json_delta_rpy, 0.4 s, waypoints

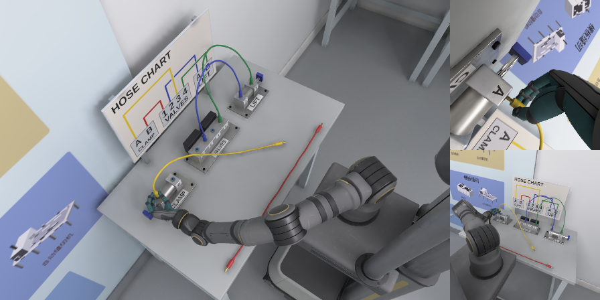R 618 307 87, 82 -57 -5, 57 82 7, 8, tips 12 27 105, 19 48 106, 7 49 105. Base. Camera 110 510 1152, 33 -38 -86, -82 -56 -7

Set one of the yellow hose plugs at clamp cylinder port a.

{"arm": {"position": {"x": 0.4, "y": -0.3, "z": -7.7}, "rotation": {"roll": 0.6, "pitch": 0.9, "yaw": 0.0}, "grip": 0.00, "thumb": {"thumb_x": 4.2, "thumb_y": 21.0, "thumb_z": -8.0}, "index": {"index_x": -2.3, "index_y": -13.3, "index_z": -5.5}, "middle": {"middle_x": -2.0, "middle_y": -10.0, "middle_z": -6.0}}, "base": {"forward": 0.1, "left": 0.0, "turn_left": 0.0}}
